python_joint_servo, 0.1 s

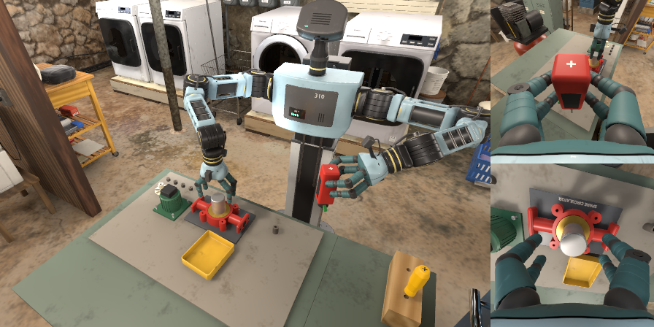R joints 101 37 -103 85 -80 85 129, 533 -172 132, 0 0 -100, -14 99 1, 85, tips 19 -50 131, 19 51 131, -19 51 131, -19 -51 131. L joints 107 76 -98 109 -41 45 -138, 516 172 297, 38 -81 -44, -91 -42 -1, 35, tips 19 24 130, 19 -27 131, -19 -27 131, -19 24 131. Torso joints 726. Base. Camera 1096 223 766, -71 -36 -60, -44 90 -2
right.servo_j([1.771, 0.640, -1.792, 1.488, -1.399, 1.480, 2.257])
right.gripper.move(0.085)
right.move_thumb(0.019, -0.050, 0.131)
right.move_index(0.019, 0.051, 0.131)
right.move_middle(-0.019, 0.051, 0.131)
right.move_ring(-0.019, -0.051, 0.131)
left.servo_j([1.871, 1.320, -1.717, 1.907, -0.724, 0.778, -2.411])
left.gripper.move(0.035)
left.move_thumb(0.019, 0.024, 0.130)
left.move_index(0.019, -0.027, 0.131)
left.move_middle(-0.019, -0.027, 0.131)
left.move_ring(-0.019, 0.024, 0.131)
torso.move(0.726)
base.move(0.000, 0.000, 0.000)

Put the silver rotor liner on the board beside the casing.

right.servo_j([1.767, 0.641, -1.794, 1.489, -1.402, 1.474, 2.257])
right.gripper.move(0.078)
right.move_thumb(0.019, -0.044, 0.131)
right.move_index(0.019, 0.045, 0.131)
right.move_middle(-0.019, 0.046, 0.131)
right.move_ring(-0.019, -0.046, 0.131)
left.servo_j([1.872, 1.321, -1.716, 1.908, -0.724, 0.779, -2.410])
left.gripper.move(0.020)
left.move_thumb(0.019, -0.006, 0.115)
left.move_index(0.019, 0.020, 0.103)
left.move_middle(-0.019, 0.020, 0.103)
left.move_ring(-0.019, -0.020, 0.104)
